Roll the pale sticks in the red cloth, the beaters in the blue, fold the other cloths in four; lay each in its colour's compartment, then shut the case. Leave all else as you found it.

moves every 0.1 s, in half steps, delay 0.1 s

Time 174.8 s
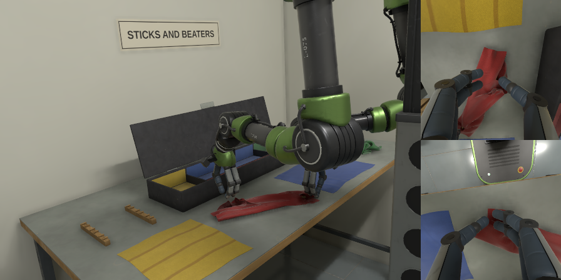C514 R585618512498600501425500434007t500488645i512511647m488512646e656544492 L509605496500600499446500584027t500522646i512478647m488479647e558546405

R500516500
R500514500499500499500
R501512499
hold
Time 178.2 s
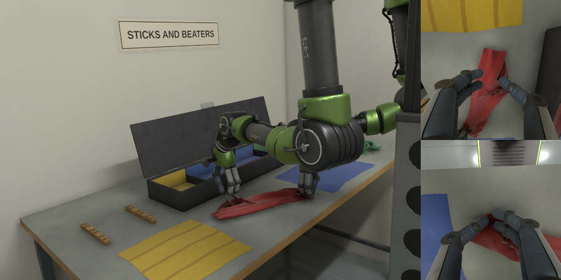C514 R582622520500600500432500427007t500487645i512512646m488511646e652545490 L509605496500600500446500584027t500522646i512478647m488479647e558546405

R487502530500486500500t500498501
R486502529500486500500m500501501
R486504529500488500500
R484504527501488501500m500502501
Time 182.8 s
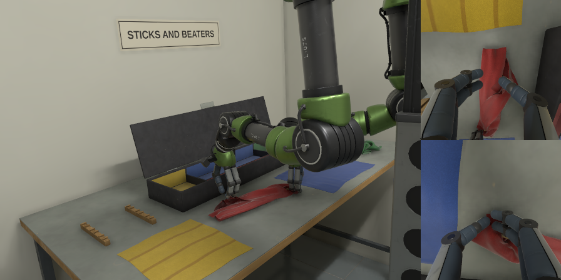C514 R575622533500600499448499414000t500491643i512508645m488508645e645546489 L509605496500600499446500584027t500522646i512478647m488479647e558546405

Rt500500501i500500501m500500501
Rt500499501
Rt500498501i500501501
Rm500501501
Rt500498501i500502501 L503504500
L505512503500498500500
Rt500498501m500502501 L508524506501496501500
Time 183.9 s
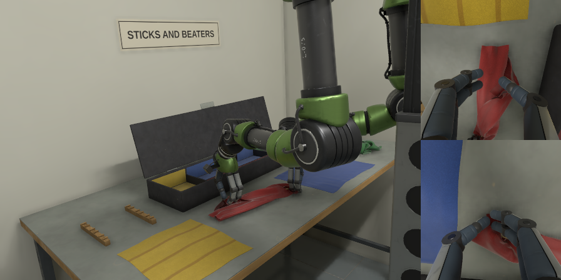C514 R575622533500600500448499414000t500490644i512507646m488507645e645546489 L511611498499600500443500582027t500522646i512478647m488479647e557546405

L505530503
L504522499
Rt500498501 L501518499
L501514499
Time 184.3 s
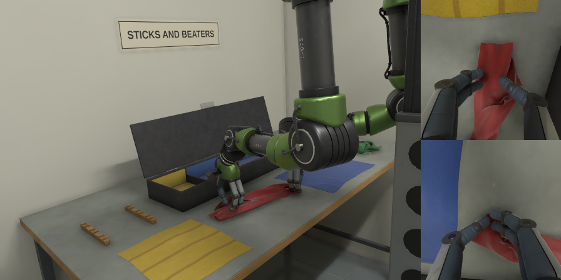C514 R575622533500600500448499414001t500490644i512508646m488508646e645546489 L512617499500600500441500581027t500522646i512478647m488479647e556546406

L501512499
hold
L500504500
hold
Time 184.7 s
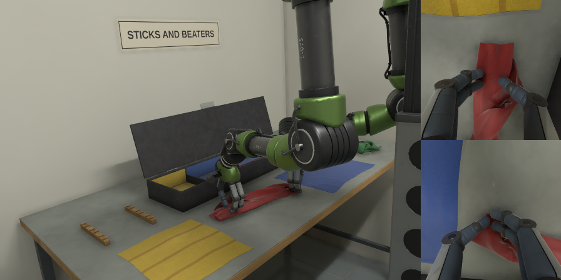C514 R575622533500600500448500414001t500490644i512508646m488508646e645546489 L512618499499600500441500581026t500522645i512478647m488479647e556546407

hold
L501502499
hold
Lt500502501
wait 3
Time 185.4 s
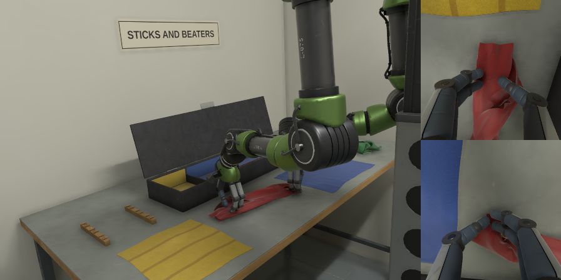C514 R575622533500600500448500414001t500490644i512508646m488508646e645546489 L512618499499600500441500581026t500521645i512478647m488479647e556546407

Lt500502501
hold
Lt500496501i500505500m500505500
Lt500495500
Lt500494500i500505500m500505500
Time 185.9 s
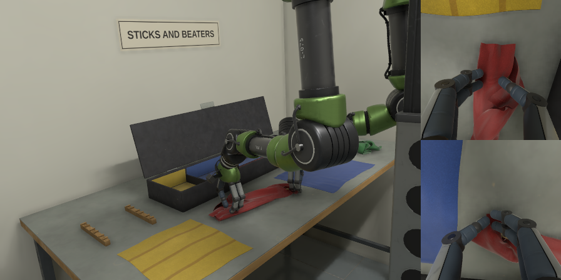C514 R575622533500600500448500414001t500490644i512508646m488508646e645546489 L512618499499600500441500581025t500521646i512479647m488480647e556546407

Lt500494500i500505500m500505500
Lt500494500i500505500m500505500
Lt500494500i500505500m500505500
Lt500494500i500505500m500505500
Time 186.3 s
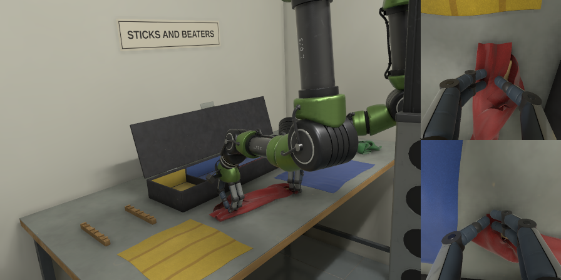C514 R575622533500600500448499414001t500490644i512508646m488508646e645546489 L512618499500600500441500581010t500514646i512486647m488486647e556546407

Lt500493499i500505500m500506500
Lt500493497i500505498m500505498
R501502499 Lt500493497i500506498m500506498
Lt500494497i500506498m500506498
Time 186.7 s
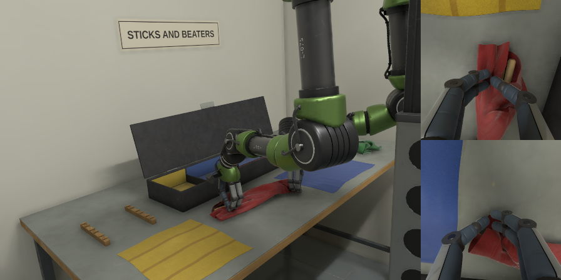C514 R575622533500600500448500414002t500489645i512508646m488508646e645546489 L512618498500600500441500581000t500507645i512491647m488491647e556546407

Lt500494498m500505498
Lt500494498m500505498
Li500505498m500505498
Lt500493497i500506498m500506498
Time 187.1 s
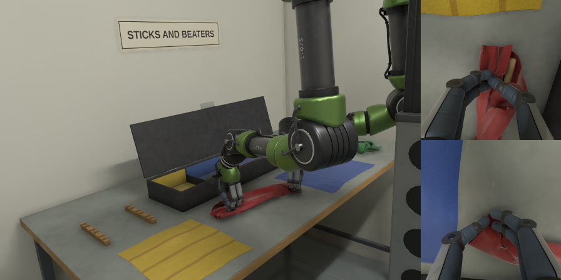C514 R575622533500600500448500414002t500489645i512508646m488508646e645546489 L512618499500600500441500581000t500504644i512493646m488493646e556546407

Lt500492496i500507497m500507497
L501498499i500508497
L501494499t500491495i500508496m500508496
L503486497500498500500t500490495i500509496
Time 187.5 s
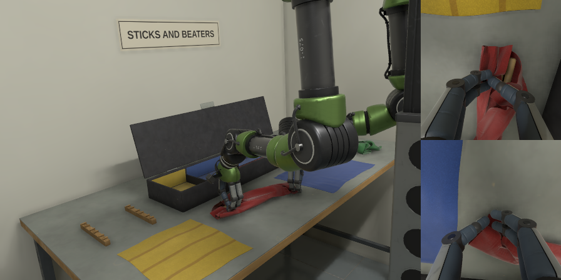C514 R575622533500600500448500414002t500489645i512508646m488508646e645546489 L512618499500600500441500581000t500503643i512494646m488494645e556546407

L503478497i500509496m500508497
L504472496t500490495i500509496m500508497
L504472496500498500500i500509496m500509497
L507472496t500489495i500510496m500509496
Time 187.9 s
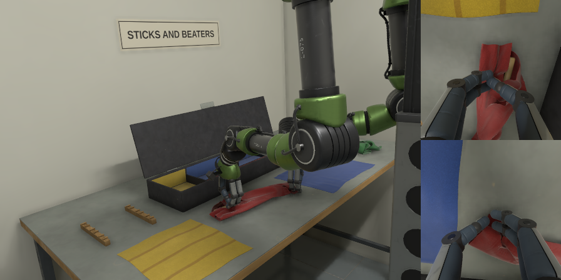C514 R575622533500600500448500414002t500489645i512508646m488508646e645546489 L512615498500600500441500580000t500501643i512495645m488495645e556546405

L509472495501498501500t500489494i500510495m500510495
L513478491504496502500t500488493i500511495m500511495
L519486486505496503500t500487492i500512494
L525498480507494505500t500486492m500512494
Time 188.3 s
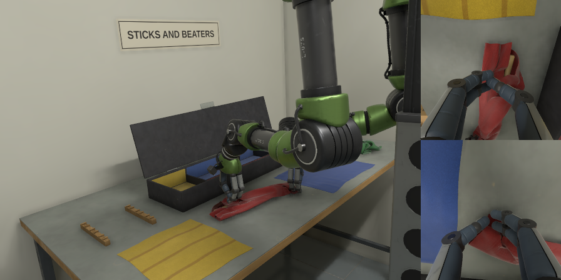C514 R575622533500600500448500414002t500489645i512508646m488508646e645546489 L514610497499600501439498579000t500500642i512496645m488496645e557545402

L527504479507496507500t500492496i500508497m500508497
L527510479507494507500t500498499i500503499m500502499
L527514479508494506500t500503502i500498501m500498501
L525516480508494506500t500503501
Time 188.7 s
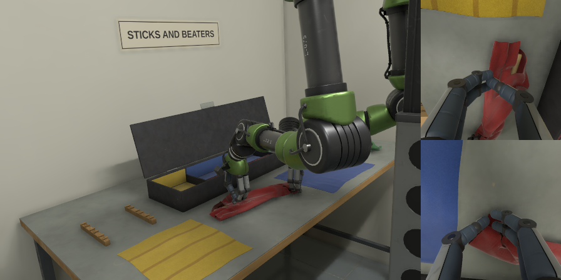C514 R575622533500600500448500414002t500489645i512508646m488508646e645546489 L518611494495600505437493577000t500501643i512495646m488495645e558544396

L522516483508496506500i500499500
L521518484507496505500
L519518486507496505500
L519520486507496505500
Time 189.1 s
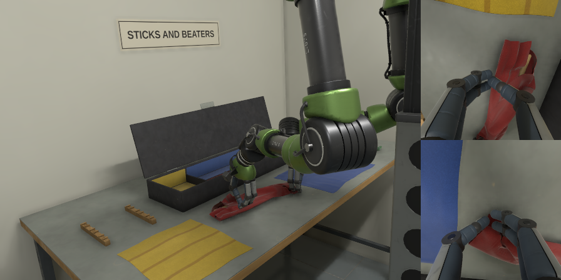C514 R575622533500600500448500414002t500489645i512508646m488508646e645546489 L521614492492599509435488575000t500503644i512494646m488494646e557543392

L518520487507496505500t500499501i500501500m500501500
L516518488505496503500
L512514489503496503500
L509510492501496501500t500499500
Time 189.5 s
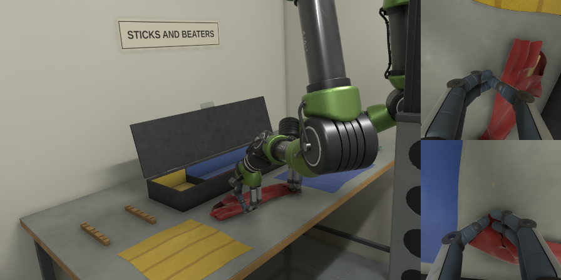C514 R575622533500600500448500414002t500489645i512508646m488508646e645546489 L524617490489599512434483573000t500503644i512494646m488494646e556542388

L504506496i500502499m500502499
hold
hold
hold
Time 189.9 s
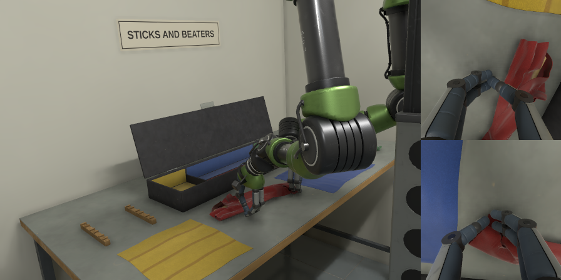C514 R575622533500600500448500414002t500489645i512508646m488508646e645546489 L525619489488598513433483572000t500502645i512494646m488494646e555541387

hold
R503502497 L500490503500496500500
R504502496 L497478505500488497500t500506500i500496500m500496500
R507502493 L494464511499480496500t500518502i500485501m500485501
R510502494 L491456516499472493500t500521501i500483500m500483500
R512502492 L487456522499466493500t500522500i500481500m500481500
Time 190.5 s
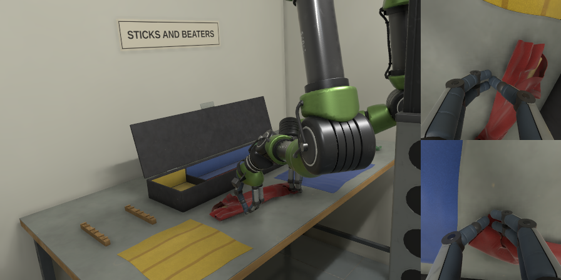C514 R575622533500600500448500414002t500489645i512508646m488508646e645546489 L524616489489599512429484568001t500508645i512490646m488490646e555542388

R512502492 L486462526499462493500t500514500
R512502492 L486474529499460493500t500508500
R512502492 L486482529498460494500
R512502492 L486486529498460494500
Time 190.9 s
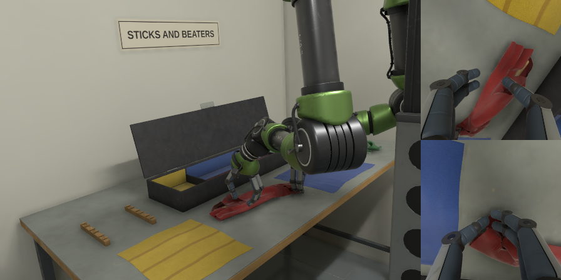C514 R577622532500600500448500414003t500489645i512508646m488508646e647545488 L522609494491599509414488549041t500530646i512472646m488472646e554544397

R512502492 L486486529498458494500
R512502492 L485488532500458494500
R512502492 L485488532500460494500
R512502492 L484488530498460494500
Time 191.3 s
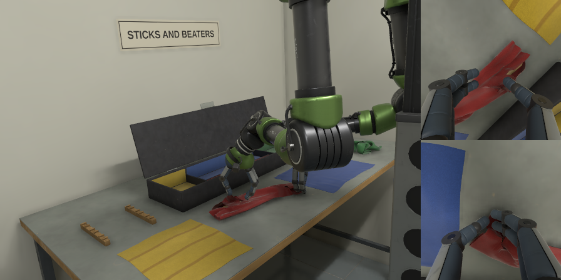C514 R578622531500600500448500414003t500489645i512508646m488508646e648545488 L519607499493600507405491529042t500530646i512471646m488471646e553546405

R512502492 L484488530498460494500
R510502491 L485490532498460494500
R510502491 L485492535498460494500
R512502489 L482500537496460493500
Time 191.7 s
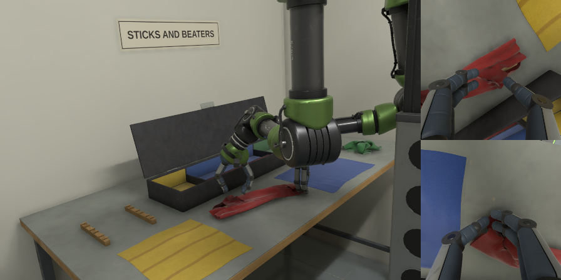C514 R580622530500600500448500414003t500489645i512508646m488508646e650545488 L517605504495600505400495506042t500530646i512471646m488471646e551547415

R513502491 L481506539495462494500
R512502492 L484508536495468494500
R509502495 L488506529496476496500
L493504517497486497500
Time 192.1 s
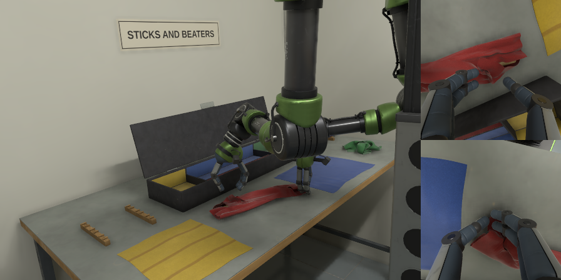C514 R582622528500600500448500414003t500489645i512508646m488508646e652544487 L513606511498600501401499483042t500530646i512471646m488471646e549546428

R504502496
hold
hold
hold
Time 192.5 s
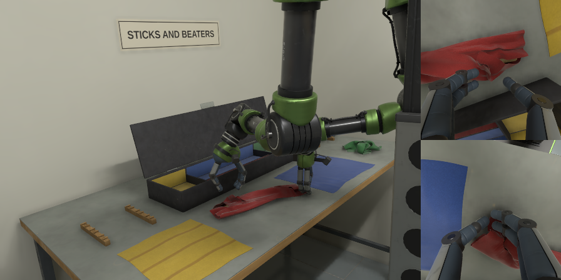C514 R582622528500600500448500414003t500489645i512508646m488508646e653544487 L512607513500600500403500477042t500530646i512471646m488471646e548546432

L500498500
hold
L497500497501506501500
L495500494501514504500
L489500491502526506500
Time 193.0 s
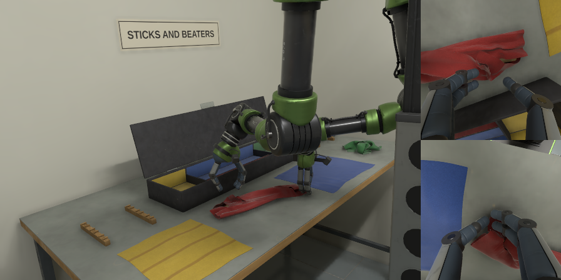C514 R582622528500600500448500414003t500489645i512509646m488508646e653544487 L512607513499600500402499479042t500530646i512471646m488471646e548546432

L486500491504534510500
L484502488504540510500
L482500489505542512500
L482500489505542512500
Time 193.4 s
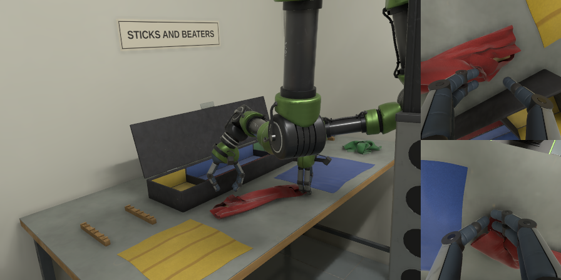C514 R582622528500600500448500414003t500489645i512509646m488508646e653544487 L510607511494600502400495499042t500530646i512471646m488471646e549547425

L482500489505542512500
L484502488505540512500
L484502488505540512500
L484502488505540512500
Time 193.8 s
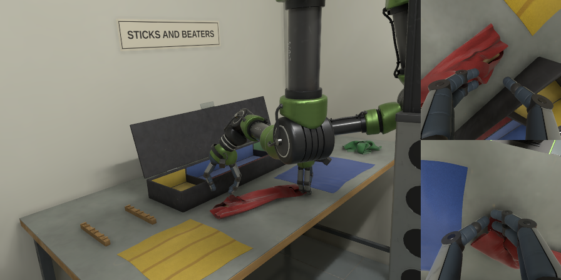C514 R582622528500600500448500414003t500489645i512509646m488508646e652544487 L507607510490599506403489520042t500530646i512471646m488471646e551547420

L482500489506542510500
L484500488505542512500
L484500488505542512500
L485502489505540512500
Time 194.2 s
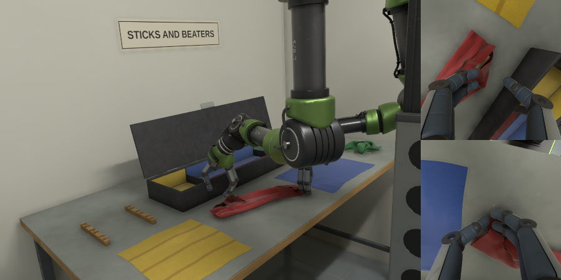C514 R582622528500600500448500414003t500489645i512508646m488508646e652544487 L503608508486598512411482543042t500530646i512471646m488471646e553547412

L486508491505540512500
L492512494505540514500
L496518496505538517500
L500522497506536519500
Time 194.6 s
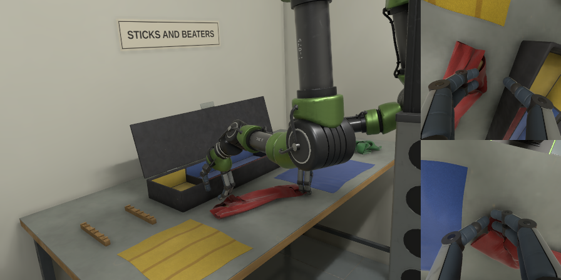C514 R582622528500600500448500414003t500489645i512508646m488508646e652544487 L501609507482597519428474564042t500530646i512471646m488471646e556546406

L501526499505532517500
L501526499503522513500
L501522499502512506500
L504518496
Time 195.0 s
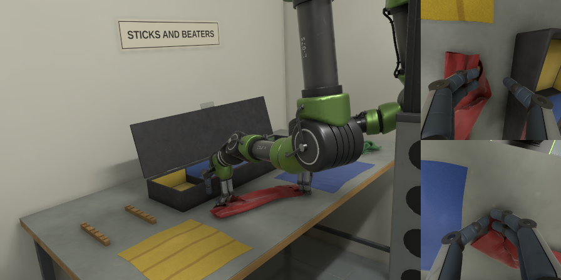C514 R582622528500600500448500414003t500489645i512509646m488508646e652544487 L500613507476594524443466575042t500530646i512471646m488471646e557546404

L506514492
L512510487
L517504480
L520500477
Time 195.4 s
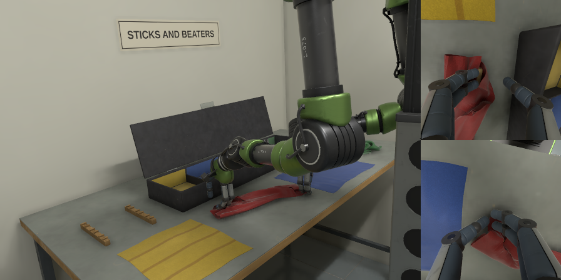C514 R582622528500600500448500414003t500489645i512509646m488508646e652544487 L501616506477594525444466575042t500530646i512471646m488471646e558545403

L520500474
L520500474m500499501
L520500474
L521498476
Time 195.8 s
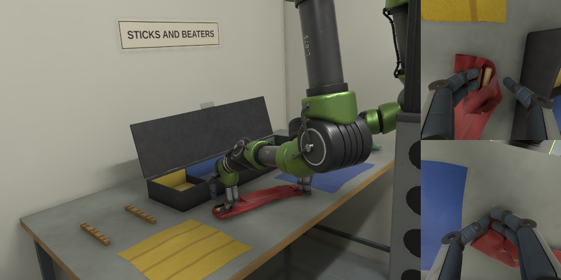C514 R582622528500600500448500414003t500489645i512509646m488508646e652544487 L505616502477594525444466575042t500530646i512471646m488471646e559544399

L521500476
L521500476
L521500476m500499500
L520500474
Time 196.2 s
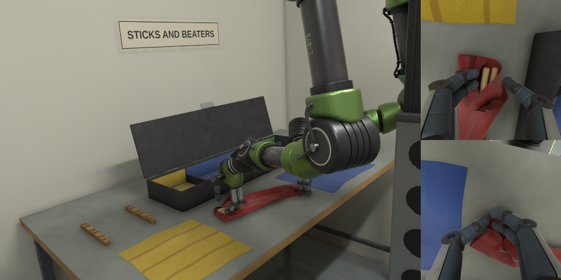C514 R582622528500600500448500414003t500489645i512509646m488508646e652544487 L508616498477594525444466575042t500530646i512471646m488472647e560543394

L521500476
L520500474
L521500476m500498500
L520500474
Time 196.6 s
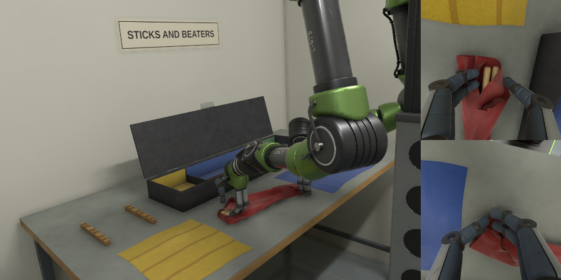C514 R582622528500600500448500414003t500489645i512509646m488508646e652544487 L512616493477594525443466575041t500530646i512471646m488472647e561541388

L520500477
L517500480
L512500484m500498500
L509500489
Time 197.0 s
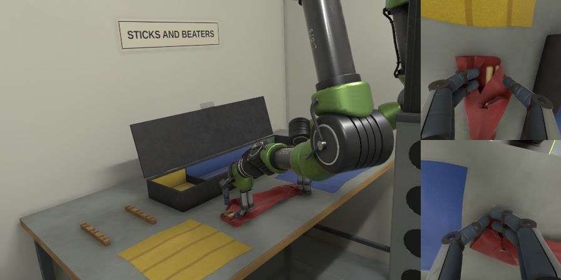C514 R582622528500600500448500414003t500489645i512509646m488508646e652544487 L515616490477594525443466575042t500530646i512471646m488472646e561540384

hold
hold
Lm500497501
L500500500
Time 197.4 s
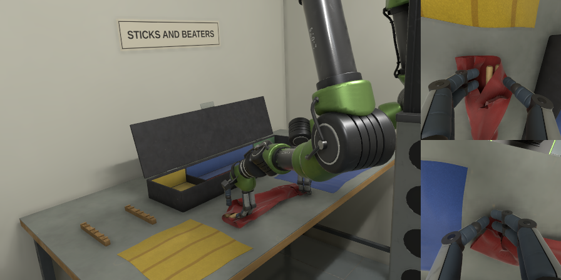C514 R582622528500600500448500414003t500489645i512509646m488508646e652544487 L516616489477594525443466575042t500530646i512471646m488471646e561540384

hold
L503500497
L506502495
L511502488497500500500
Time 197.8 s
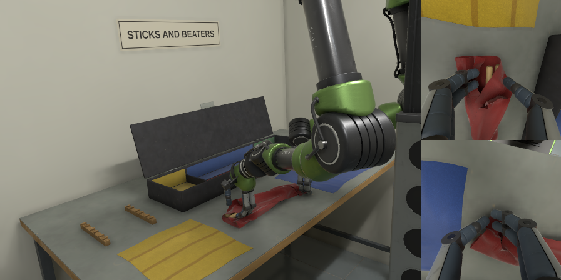C514 R582622528500600500448500414003t500489645i512509646m488508646e652544487 L516616489477594525443466575042t500530646i512471646m488471646e561540384

L514504485496500498500
L515504484495500497500
L515506484495500494500
L514508485495502494500
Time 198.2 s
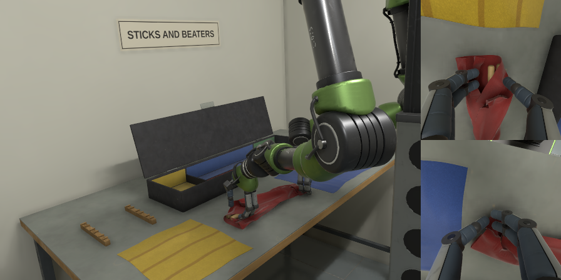C514 R582622528500600500448500414003t500489645i512509646m488508646e652544487 L518616487478595523443468576041t500530646i512471646m488473646e560539382

L514510485493502493500m500495501
L514510485493500495500m500494501
L512512484493500495500m500492502
L512512484493500495500i500497501m500491502
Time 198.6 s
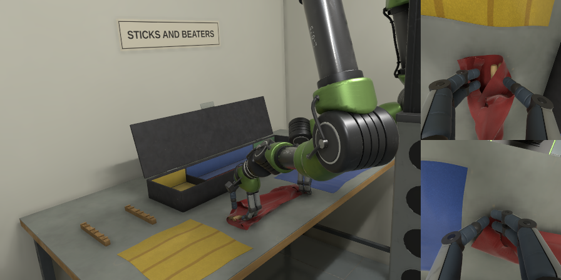C514 R582622528500600500448500414003t500489645i512509646m488508646e652544487 L520617484482596520442473577039t500530646i512474645m488475645e560539381

L511510485i500497501m500493502
L512506487497500497500m500497501
L514504485m500499500
L512502487499500499500m500500499
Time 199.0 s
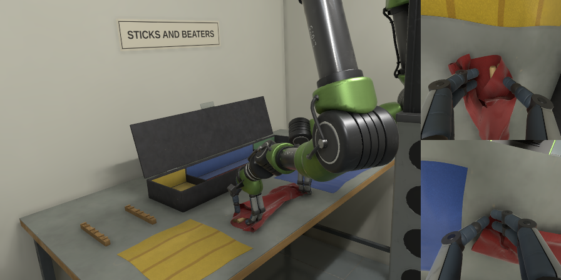C514 R582622528500600500448500414003t500489645i512509646m488508646e652544487 L522619482484597517442476578044t500530646i512471647m488468647e560538380

L510500491m500501500
hold
hold
L501500499
